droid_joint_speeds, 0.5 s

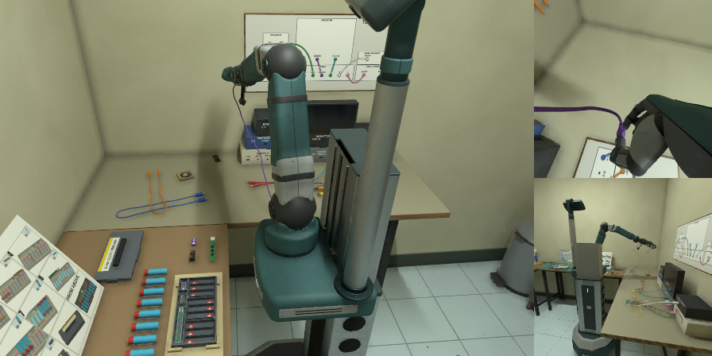R joints 79 12 102 -9 -62, 165 -656 1212, -39 -79 -48, 82 -53 21, 7, tips 17 31 106, 18 62 108, 7 45 63. Torso joints 606. Base. Camera 212 767 1633, -10 -85 -51, -99 10 2

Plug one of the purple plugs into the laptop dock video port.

[0.03, 0.07, -0.47, 0.28, 0.00, 1.00, 0.000, 0.000, 0.000, 0.000, 0.000, 0.000, 0.000, 0.000, 0.000, 0.000, 0.000, 0.000, 0.000]
